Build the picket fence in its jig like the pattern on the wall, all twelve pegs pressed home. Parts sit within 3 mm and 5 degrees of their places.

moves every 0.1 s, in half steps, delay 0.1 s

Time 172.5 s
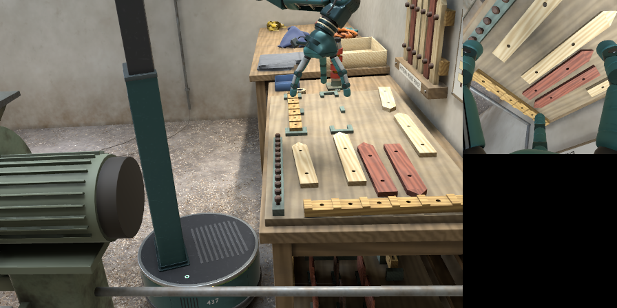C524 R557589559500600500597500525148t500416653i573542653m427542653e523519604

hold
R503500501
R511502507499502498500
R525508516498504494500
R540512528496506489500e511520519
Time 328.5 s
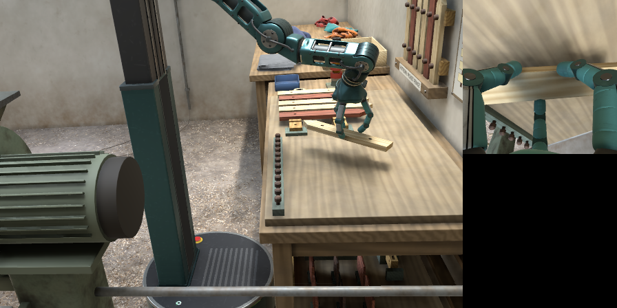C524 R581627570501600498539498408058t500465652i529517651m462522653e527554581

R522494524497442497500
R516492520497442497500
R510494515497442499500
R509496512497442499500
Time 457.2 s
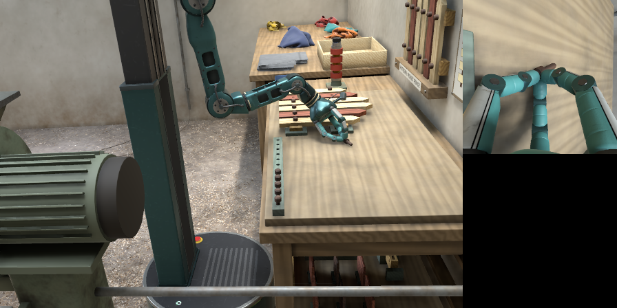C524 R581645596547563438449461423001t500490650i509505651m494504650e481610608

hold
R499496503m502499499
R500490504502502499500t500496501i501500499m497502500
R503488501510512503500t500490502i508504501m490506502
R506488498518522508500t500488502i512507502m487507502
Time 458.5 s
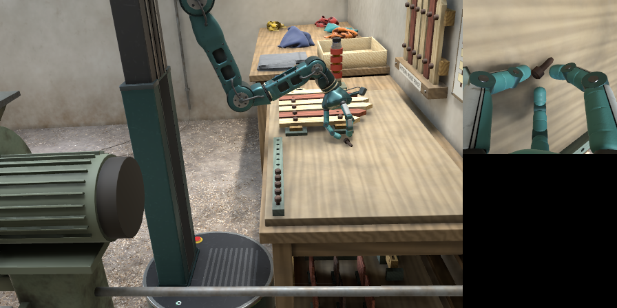C524 R583641595514586450427475436029t500477652i520512653m481511652e499606609

hold
hold
hold
hold
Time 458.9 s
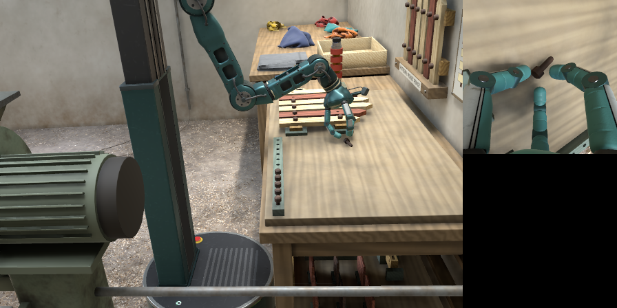C524 R583641595512587451426475438029t500477652i520512653m481511652e500605609

R501510497500496500500
R500518496501494502500
R500518494
R502514493
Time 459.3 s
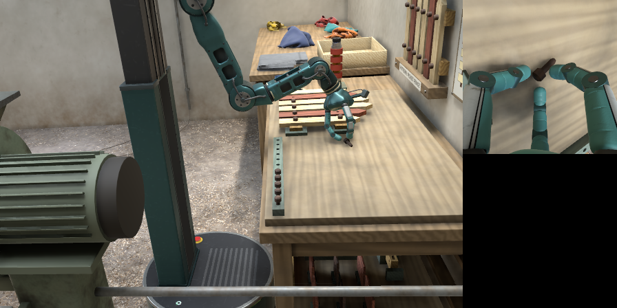C524 R584643595512587452428475436029t500477652i520512653m481511652e500606608

R502510495
R501506497
hold
hold
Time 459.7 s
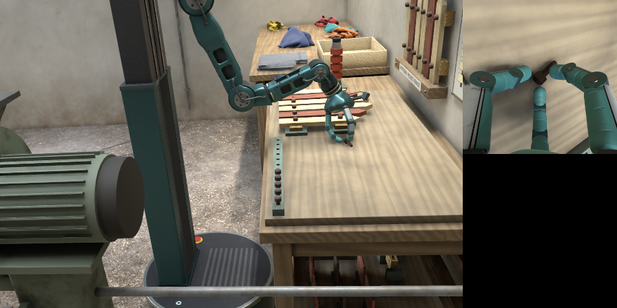C524 R584645594513587452428475436028t500478652i520512653m481511652e500606608

Rt500501501i497498500m502499500
Rt500507501i492496500m507496500
Rt500506501i494497500m505497500
Rt500503499i494497498m505497498
Rt500506497i491495495m509495496
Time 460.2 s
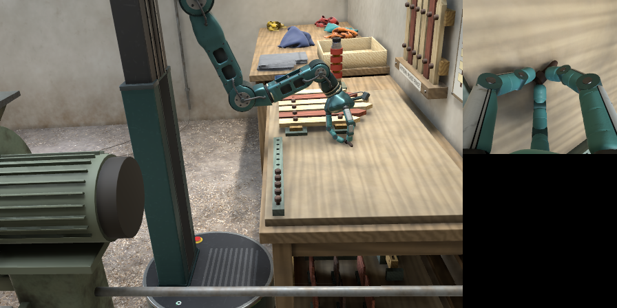C524 R584645594513587452428475436016t500484652i515508653m485508652e500606608

hold
Rt500503499i495497498m505497498
hold
hold
R500496500
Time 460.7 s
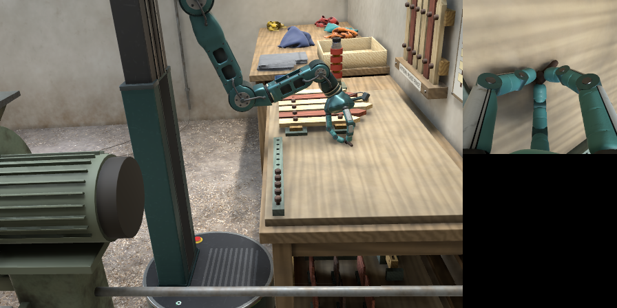C524 R584645594513587452428475436014t500485652i513508652m487508652e500606608

R500492500
R500488500
R500488500
R502488499i499500500m500500501
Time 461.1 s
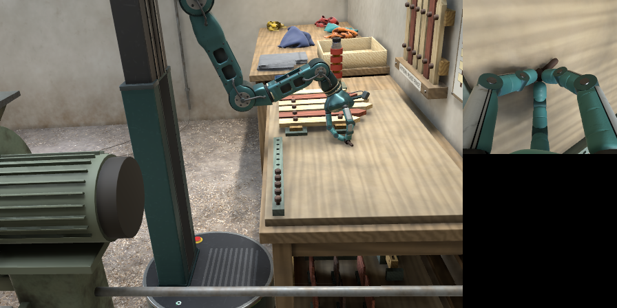C524 R584644594512587452428475436006t500487651i510506650m491505650e500606608

R502488499
Rt500501502i501501503m499500503
Rt500499501i500500501m501500500
Rt500498501i502501501m499501501
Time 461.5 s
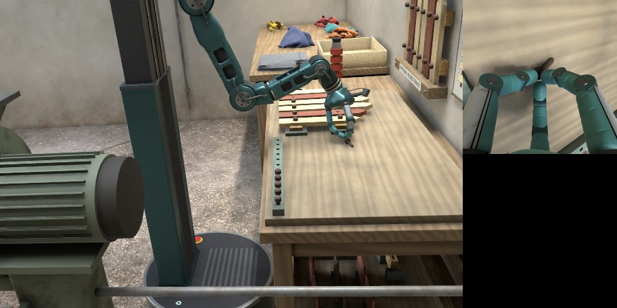C524 R584641594513587452428475436006t500488651i509505651m490506651e501605608

Rt500500501i499500500m501500500
R500494500t500499501i501500501m499501501e500494500
R500480500t500501500i499499500m501499500e500480500
R500464500t500505498i494497497m506497497e500464500
R500452500t500501500i499500500m501500500e502456499
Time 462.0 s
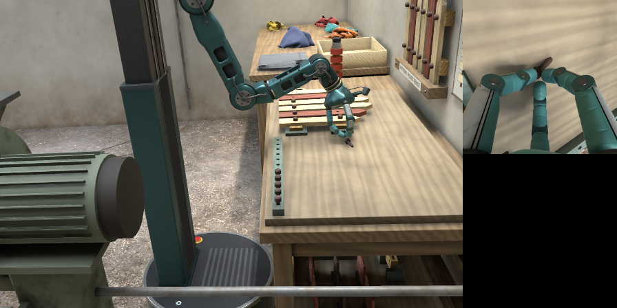C524 R584639594512587452428475436008t500487653i510506652m490506652e501603608

R500446500t500500501i501501501m498501501e503456501
R500452500t500499501m498501501e502458499
R500458500e500458500
R500462500e498458501
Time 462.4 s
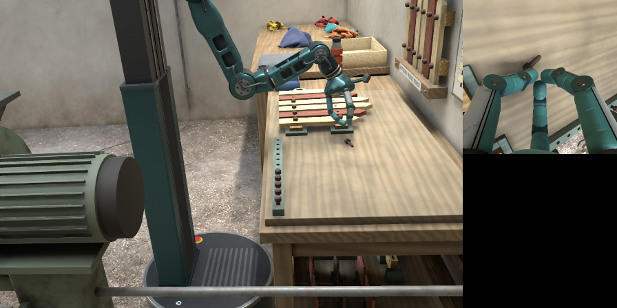C524 R584629594513587452428475436005t500488653i509505652m491505652e501594608

R500472500e496460500
R498486501e496476500
hold
R500500500
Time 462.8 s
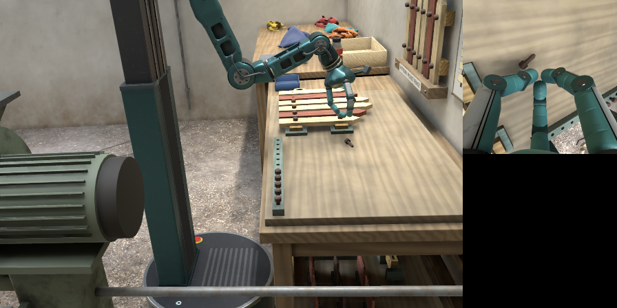C524 R584623594513587452428475436006t500488653i509505653m491505652e501586608

hold
hold
R506502498504488505500t500498500i502501500m498501500
R511506496508474510500t500493500i507504500m493504500
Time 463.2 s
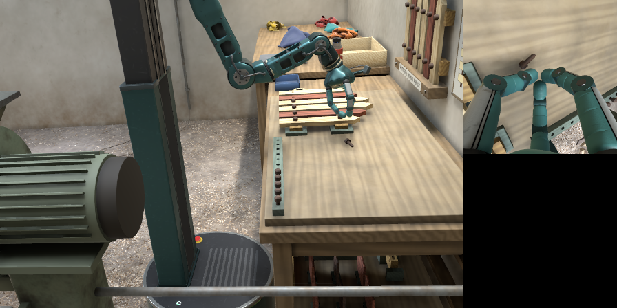C524 R584623594512587452428475436006t500488653i509505653m491505652e501587608

R519512495510460515500t500488500i511506500m489506500
R530518493511450517500
R538520492511446519500
R538522492511444519500
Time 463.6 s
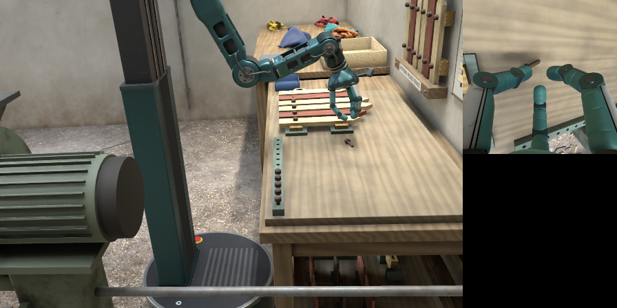C524 R588625593515591461451473417026t500478653i518510652m482510652e507584605

R533520492509442518500
R529518491506442515500
R521516492504442511500
R514514493502440510500
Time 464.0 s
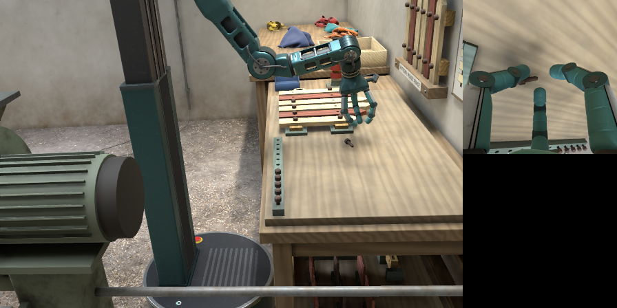C524 R596630592516595474493475403031t500476653i520512653m480512652e520576600

R511512494499440509500
R507510495498440507500
R505510496498440505500
R505508496495440504500
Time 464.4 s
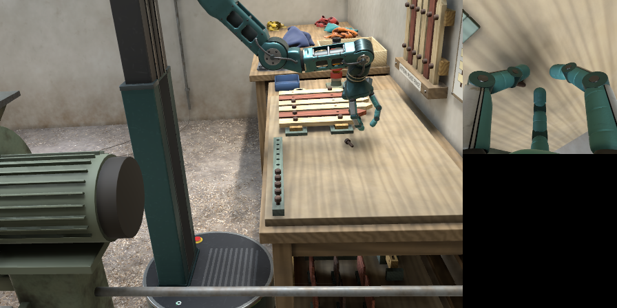C524 R598633591520596482538476411031t500476653i520512653m480512652e528570597

R504504494495440504500
R504502494495440504500
R506500493493440503500
R508500493493440503500
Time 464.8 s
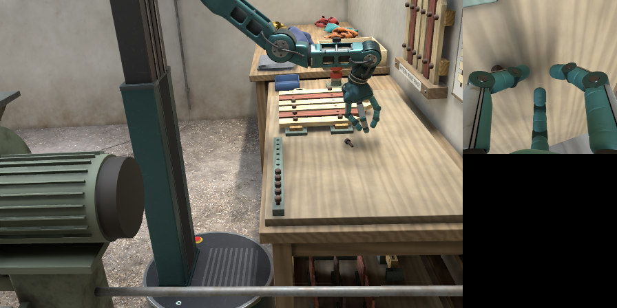C524 R599634590524597489573475437031t500476653i521512653m480512652e534564596

R510496492493440503500
R511494490493440503500
R509492490493440505500
R507492491493440505500
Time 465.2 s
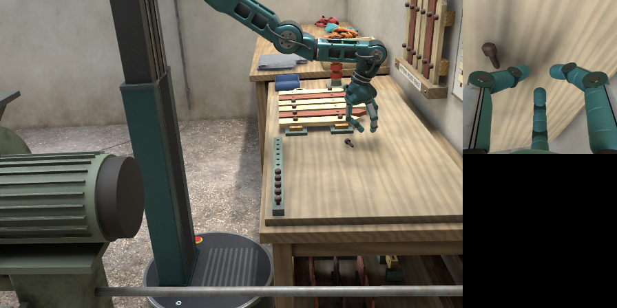C524 R601634588526597495594474477031t500476653i521512653m480512652e539558597

R504492492494440507500
R498496494493440509500
R489500500493442511500
R479508506492442514500
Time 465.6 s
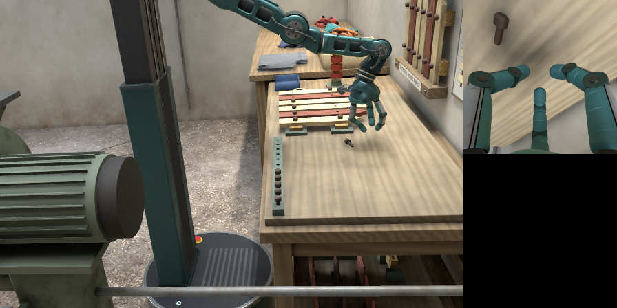C524 R602633586522598501595479521031t500476653i521512653m480512652e544551598

R459520515493446515500
R441528524493452515500
R434528524495466515500
R444518521495482510500
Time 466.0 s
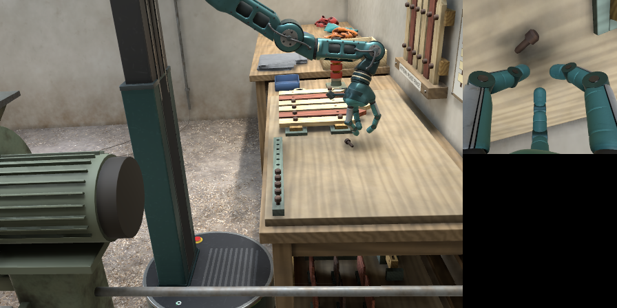C524 R593636589510599503581490558031t500476653i521512653m480512652e538561602

R467510510498492505500
hold
R500500500
hold
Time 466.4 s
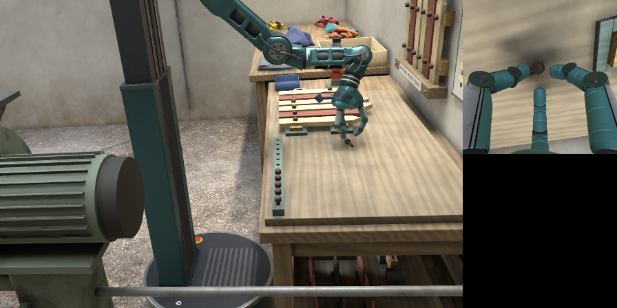C524 R585639592505600501575495566031t500476653i521512653m480512652e531568605

hold
R497512499499490498500t500501500i499500500
R496522500499480498500t500504498i495497498m504498498
R496524500t500502500i499499500m501499500
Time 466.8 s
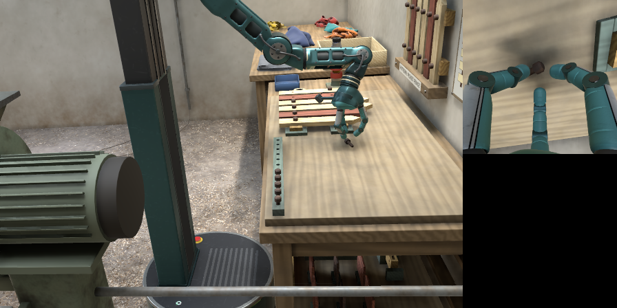C524 R585640592505600501574495567031t500476653i520512653m480512652e530569605

R500520500500496500500
R500518500t500499501
R500514500
R500508500
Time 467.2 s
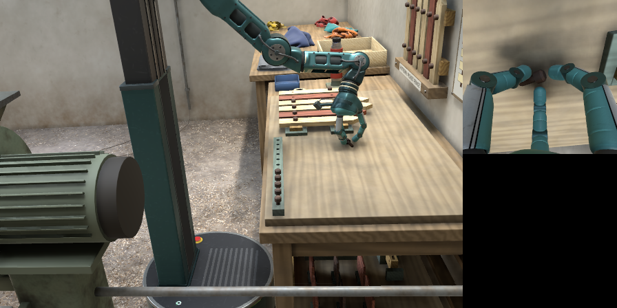C524 R584644591505600502569495572027t500478653i519511652m481511652e530569605

R502504499
hold
hold
hold
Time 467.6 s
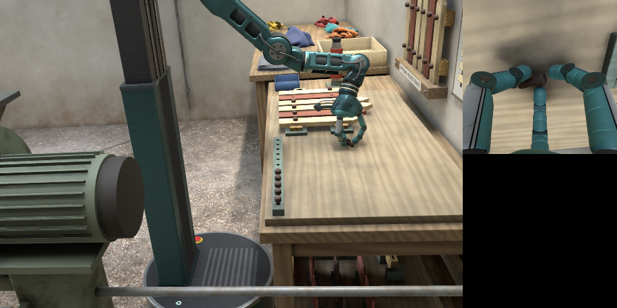C524 R585646591505600501569495572027t500478653i519511652m481511652e531568605

Rt500506500i495497500m504498500
Rt500511500i491495500m509495500
Rt500503499i496498499m503498499
Rt500505498i493496497m506496497
hold
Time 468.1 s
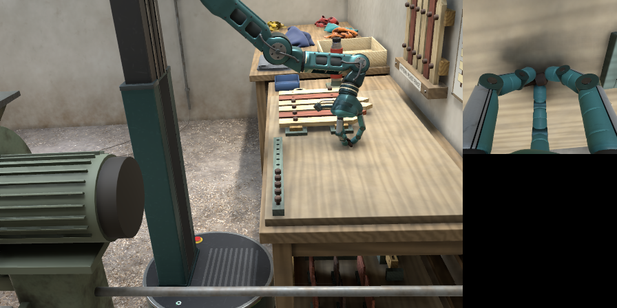C524 R585646591505600501569495572017t500484652i514508653m485509652e531568605

Rt500506498m506496498
hold
Ri494496497
Rt500504499
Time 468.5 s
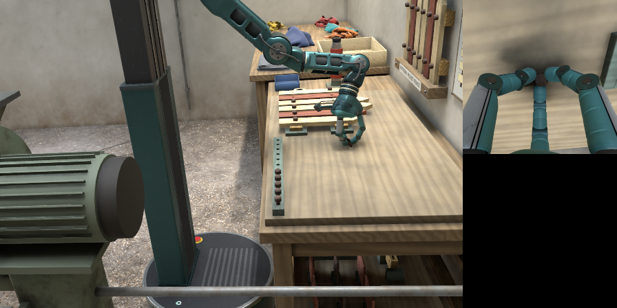C524 R585646591505600502569495572015t500485652i514508652m486508652e531568605

hold
hold
R500496500
R500490500
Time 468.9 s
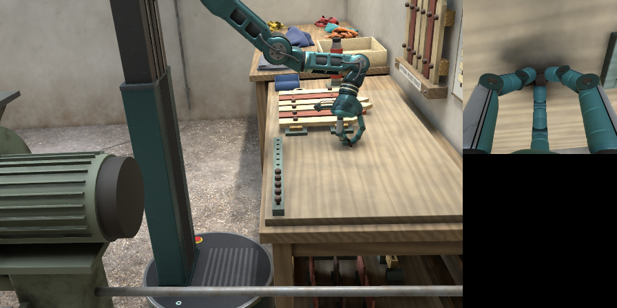C524 R585646591505600502569495572015t500485653i514508652m486508652e531568605

R498484501
R498480501
R500478500
R500480500
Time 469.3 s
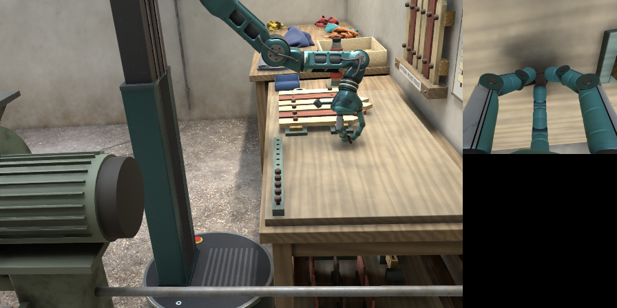C524 R584642592506600502569495572015t500485653i514508652m486508652e529570605

R500488500
hold
hold
hold
R514492508507506491500
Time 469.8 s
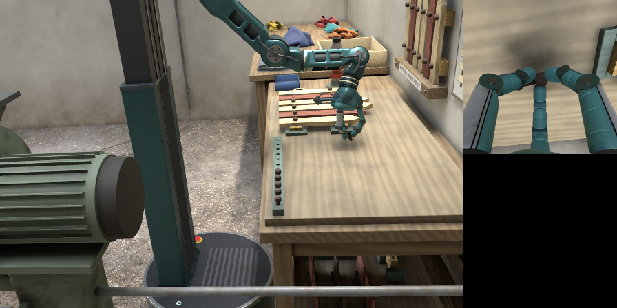C524 R585640592505600502569495572015t500485653i514508652m486508652e529570605

R525486516517512483500
R527486526527520475500
R523488538534526470500
R516486548535530468500
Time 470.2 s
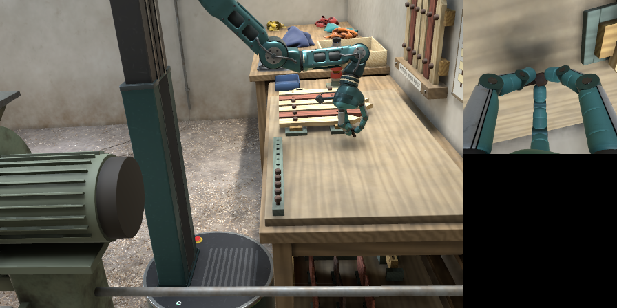C524 R589638595517598512574479564015t500485653i514508652m486508652e527572604

R507482553535532468500
R501476559533536469500
R497468561532540471500
R494462564533542473500t500505498i495496498
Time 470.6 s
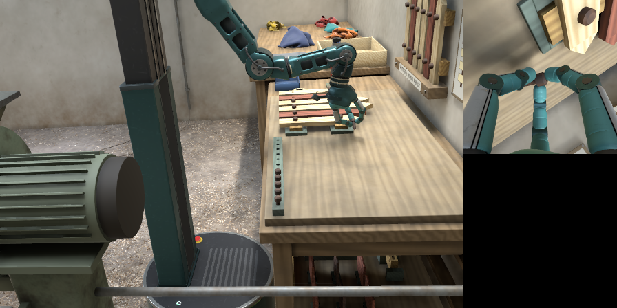C524 R592633607544585528578448536015t500485653i514508652m486508652e515580603

R495462566534544477500
R493464567535544480500
R492470565538542482500
R491480563541538483500
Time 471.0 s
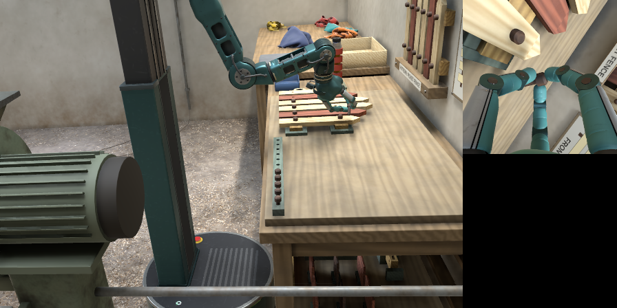C524 R591625621567569528572431496015t500485653i514508653m486508652e501586606

R491490563545534483500
R493500556549530484500
R494508551549528482500
R493518545544528481500
